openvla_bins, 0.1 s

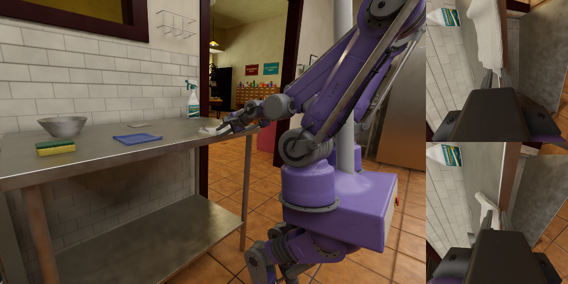R 151 -71 1024, -73 34 59, 34 93 -13, 21. L 32 -44 911, -53 30 79, 34 93 -13, 20. Camera 1102, 2 -97 -25

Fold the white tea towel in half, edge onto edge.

132 124 125 124 129 124 82 130 124 123 124 129 124 81
